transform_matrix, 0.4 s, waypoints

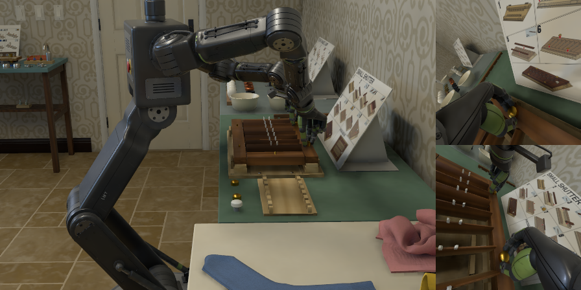R 483 -140 69, 1 1 -100, 76 65 2, 19, tips 15 29 124, 23 65 125, 6 61 125, -10 40 66, -22 39 59. L 545 112 69, 1 1 -100, -76 -65 -1, 19, tips 15 -27 124, 24 -64 125, 7 -60 126, -10 -40 66, -22 -39 60. Base. Camera -208 -1700 588, 23 93 -30, 97 -25 -2
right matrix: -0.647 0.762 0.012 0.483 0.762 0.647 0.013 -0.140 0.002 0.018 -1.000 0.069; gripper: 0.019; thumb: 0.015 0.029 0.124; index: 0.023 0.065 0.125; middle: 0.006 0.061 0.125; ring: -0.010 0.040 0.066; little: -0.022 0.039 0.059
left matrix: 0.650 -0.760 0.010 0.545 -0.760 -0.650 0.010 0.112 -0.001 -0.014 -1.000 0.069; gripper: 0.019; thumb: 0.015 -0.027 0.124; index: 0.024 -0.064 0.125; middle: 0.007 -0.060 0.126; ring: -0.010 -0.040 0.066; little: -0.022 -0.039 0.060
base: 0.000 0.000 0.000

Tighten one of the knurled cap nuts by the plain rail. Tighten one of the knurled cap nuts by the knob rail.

right matrix: -0.613 0.790 0.013 0.483 0.790 0.613 0.014 -0.140 0.003 0.018 -1.000 0.068; gripper: 0.003; thumb: 0.016 0.040 0.122; index: 0.023 0.060 0.124; middle: 0.006 0.056 0.123; ring: -0.010 0.040 0.061; little: -0.020 0.040 0.055
left matrix: 0.615 -0.788 0.009 0.544 -0.788 -0.615 0.010 0.112 -0.002 -0.014 -1.000 0.069; gripper: 0.002; thumb: 0.016 -0.042 0.121; index: 0.023 -0.055 0.123; middle: 0.006 -0.056 0.123; ring: -0.010 -0.040 0.062; little: -0.020 -0.039 0.056
